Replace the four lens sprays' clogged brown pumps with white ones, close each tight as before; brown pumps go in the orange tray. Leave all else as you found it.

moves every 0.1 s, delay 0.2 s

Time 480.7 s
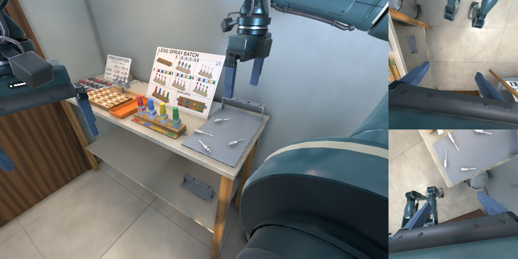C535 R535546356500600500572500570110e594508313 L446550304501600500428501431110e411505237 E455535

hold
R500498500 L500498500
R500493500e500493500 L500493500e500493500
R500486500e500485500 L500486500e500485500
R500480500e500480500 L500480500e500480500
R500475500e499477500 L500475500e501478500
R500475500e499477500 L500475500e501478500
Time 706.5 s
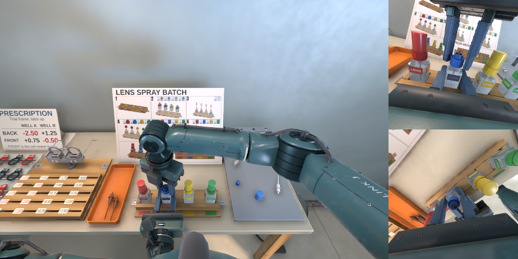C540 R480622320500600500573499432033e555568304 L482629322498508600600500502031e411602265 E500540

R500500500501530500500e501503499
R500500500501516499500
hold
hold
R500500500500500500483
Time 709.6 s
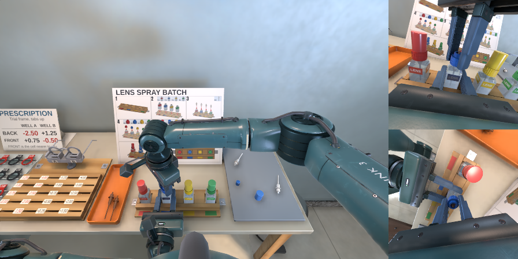C540 R480622319500600500416501554024e554556307 L482629323498509600600500502031e411602266 E500540

R500499501500449502500
R499499501500458501500
R499500501501470501510e498494501
R499500501500484501508
R499500501500495501500
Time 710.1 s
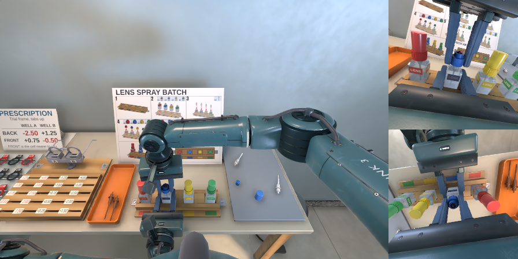C540 R480622319500600500404500473025e554554308 L482629323498508600600500502031e411602266 E500540

R500500500500499500500
R500500500500504500500
R500500500500523500500
R500500500500542499500
R500500500500551499500
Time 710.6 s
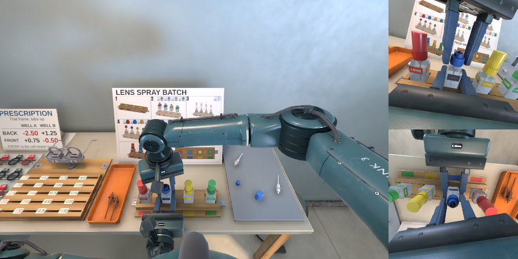C540 R480622320500600500403500475032e554554308 L482629322498508600600500502031e411602265 E500540

R500500500500552499500
R501500500500553499500
R500500500500553499500e499501500
R500500500500553499500
R500500500500553499500
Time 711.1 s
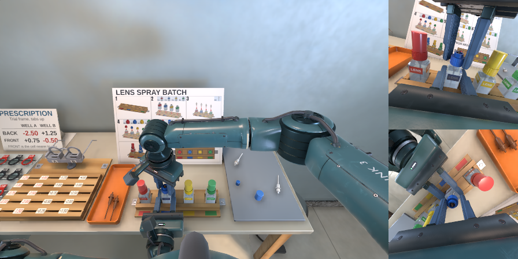C540 R480622320500600500432500573032e555556307 L482629322498508600600500502031e411602265 E500540

R500500500500553499500
R500500500500553499500
R500500500500553499500e500504499
R500501500500552499500
R500500500500552499500
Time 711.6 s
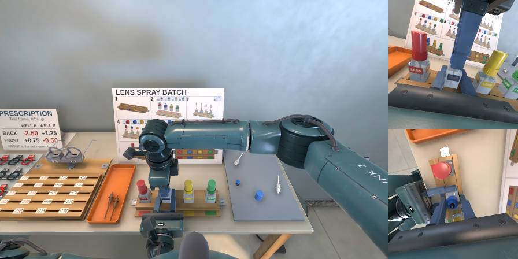C540 R480622320500600500526500596032e555559307 L482629322498508600600500502031e411602265 E500540

R500500500500552499500
R500500500500552499500e500504499
R500500500500553499500
R500500500500553499500
R500500500500553499500
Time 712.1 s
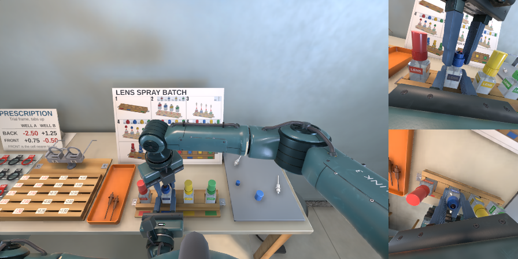C540 R480622320500600500596500529032e555562306 L482629322498508600600500502031e411602265 E500540

R500500500500552499500
R500500500500551499500e501506498
R500501500501542500500
R500500500500529500500
R501500500500515500500
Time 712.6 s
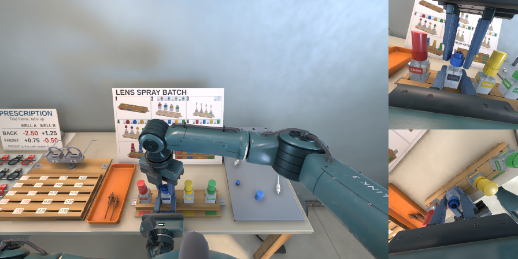C540 R480622320500600500583500445032e555566305 L482629322498508600600500502031e411602265 E500540

R500500500500505500500
hold
R500500500500500500483
hold
hold
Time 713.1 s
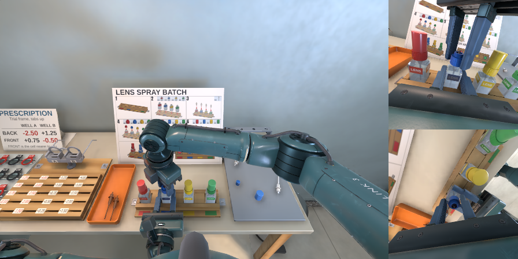C540 R480622320500600500571500429032e555567304 L482629322498508600600500502031e411602265 E500540

hold
hold
hold
R499500500500479500500
R499500500500458501500
R499500500500452501500e500490503
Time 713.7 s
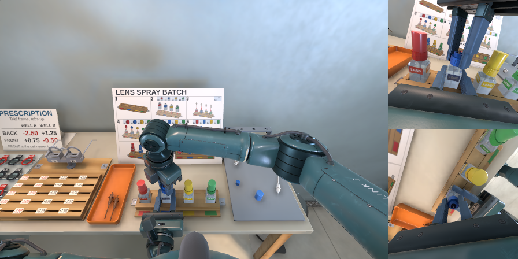C540 R480622320500600500585500447024e555567304 L482629323498508600600500502031e411602266 E500540

R499500500500451501500
R499500500500451501500
R500500500500451501500
R500500500500451501500e501493502
R500500500499451501500
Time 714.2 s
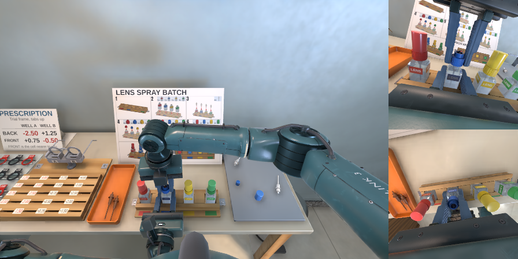C540 R480622320501600500596499528024e555563306 L482629323498508600600501502031e411602265 E500540

R500500500499451501500
R500500500500451501500e501492502
R500500501500451501500
R500500501500452501500
R500500501500452501500
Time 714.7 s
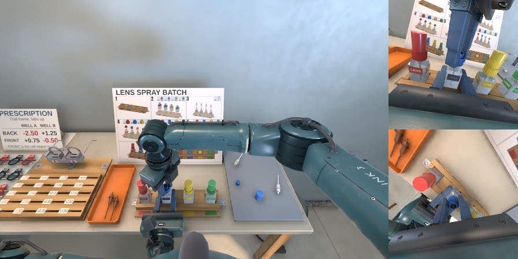C540 R480622320500600500534500594024e555559307 L482629323498509600600501502031e411602266 E500540

R500500501500451501500e502494501
R501500501499451501500
R501500501499451501500
R501500501500451501500e501495501
R500499501500451501500
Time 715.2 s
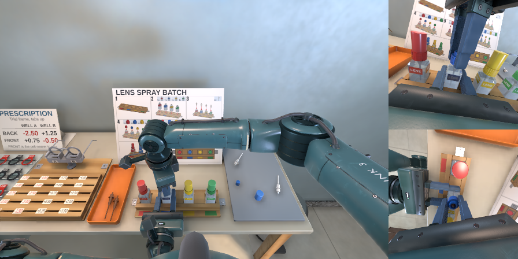C540 R480622319500600500445500583024e555557307 L482629323498509600600501502031e411602266 E500540

R500499501500450501500
R500498502500447501500e500494501
R500497502500446501500
R500497502501451501500
R500498501501470501500
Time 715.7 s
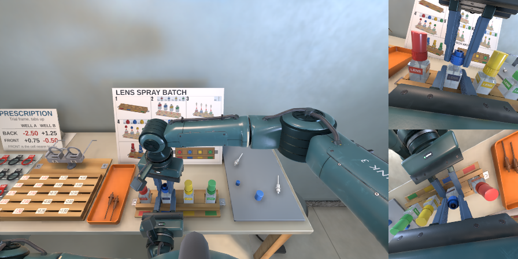C540 R480621319500600499400500500024e554554308 L482629323498508600600500502031e411602266 E500540

R500499502501490500500
R499500501500498500500
hold
hold
R499494501501503501500
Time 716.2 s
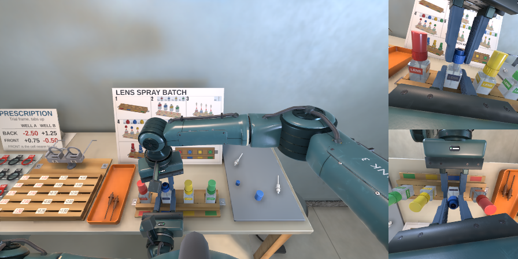C540 R480620319501600499404500472024e554554308 L482629323498508600600500502031e411602266 E500540

R499488501501508500500
R500480501500517500500e501487502
R501472500500525500500
R505468500500530499500
R510470500499533499500
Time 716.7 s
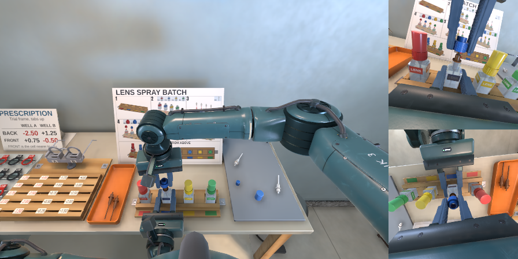C540 R480610320500600501400500502024e556548308 L482629322498508600600500502031e411602265 E500540

R519479501499536499500
R528490502500540499500
R539497503500545499500e538495498
R549499503500549499500
R553500503499550499500
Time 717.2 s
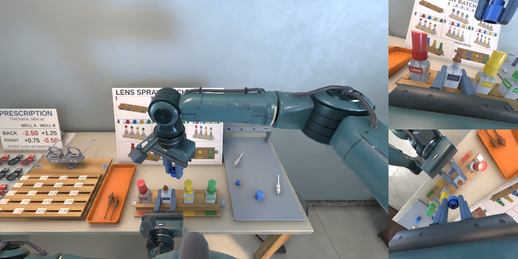C540 R493602321500600500424500565024e569544308 L482629322498508600600500502031e411602265 E500540

R553501502499551499500
R553501502499551499500
R551501503500550499500
R546504503500550499500e537499481
R539509502499551499500
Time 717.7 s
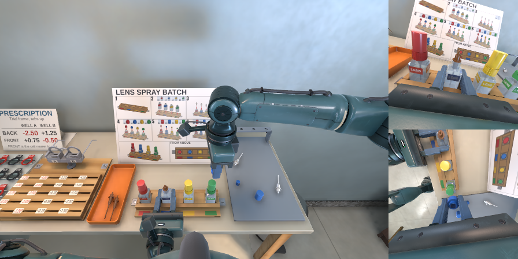C540 R523602322500600500511500599024e596545300 L482629322498508600600501502031e410602265 E500540

R534517502499551499500
R529526502500550499500
R520536501500550499500
R511544500500549499500
R505546500500541499500e499520497
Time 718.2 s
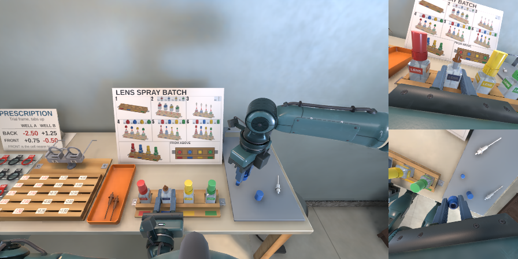C540 R540614324500600500588500547024e609550291 L482629322498508600600501502031e411602266 E500540

R502543501500531499500
R500536500500517500500
R500529500
R500519500
R500511500
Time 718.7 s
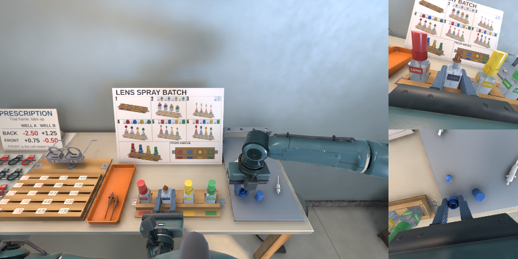C540 R541636324500600499600500502024e607561290 L482629322498508600600500502031e411602265 E500540

R500506500
hold
hold
R500500500
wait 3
R500500500500500500511 L500500500500500500511
hold
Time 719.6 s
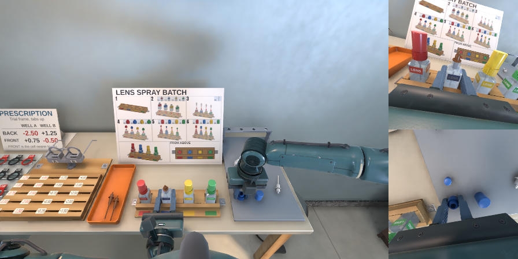C540 R541639324500600500600500502024e606562290 L482629322498508600600500502031e411602265 E500540

hold
hold
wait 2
R500498500 L500499499
R500491500 L500494499
R500484502501495500500 L500487498
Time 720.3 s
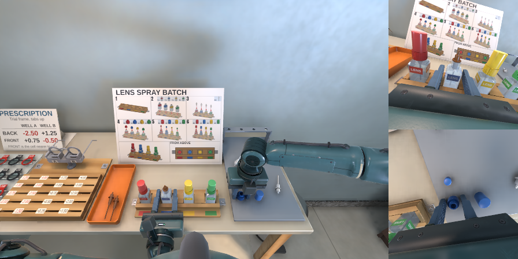C540 R541639324500600500600500502035e606562290 L482629322498508600600500502042e411602265 E500540

R500479505501482499500 L500479497
R500478509501469499500 L500476496
R500482515501459499500 L500481497
R501487518502453498495e495486507 L500488499501500500460
R501492518501451498500e493487508 L500495500500500500460
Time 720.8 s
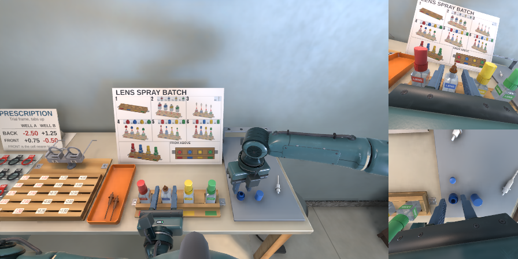C540 R542628328501600502590498543035e607557292 L482619321498508600600500502042e408600266 E500540

R501495517501451498500e494491506 L500499500500500500463
R502497518501451497500e493494506
R502499521501451496500e491494507
R501501523500451496500e489495508
R501501526500451496500e488496508
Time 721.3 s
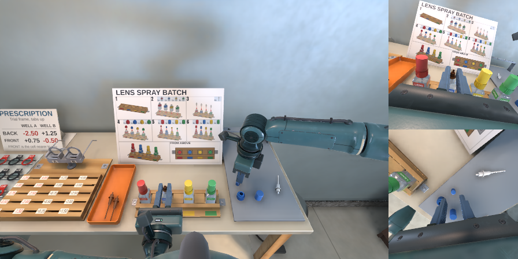C540 R542626337504600506527493596030e602551296 L482618321498508600600501502010e408600266 E500540

R502502528500450496500e487497508
R502502526500453495500
R501502525500456495500
R501502521500463496500
R501502514500474497500
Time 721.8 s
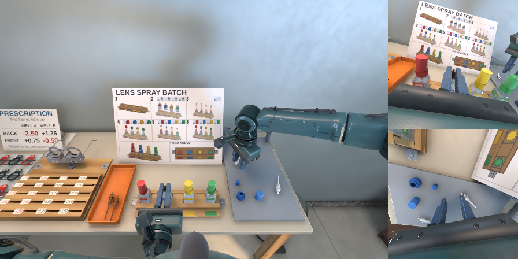C540 R543627351507599509440497580030e595550300 L482618321498508600600501502009e408600266 E500540

R501501508500486498500
R500500503501494499500
hold
R501500500500500500500
L500500500
